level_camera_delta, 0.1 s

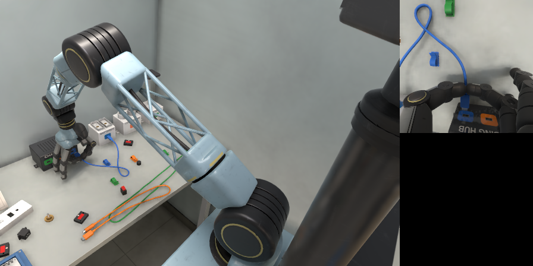R -393 830 892, 15 99 5, -66 14 -74, 0, tips 0 -12 158, 30 94 176, 0 8 161, -30 94 176. Base. Camera 879, 7 58 81, 99 -12 0

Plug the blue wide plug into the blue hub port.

R493500503498501498500t500514491i500500500m500476483r500500500 B500500500
